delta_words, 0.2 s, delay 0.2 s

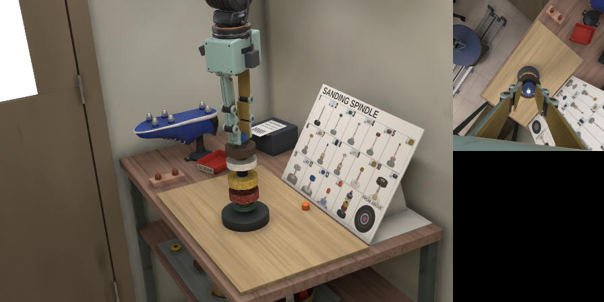R -13 597 1453, 0 100 0, 56 0 83, 36. Camera 858, -3 41 91, 100 8 0

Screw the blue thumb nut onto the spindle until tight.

R left 1 away 1 cw 24 close 5
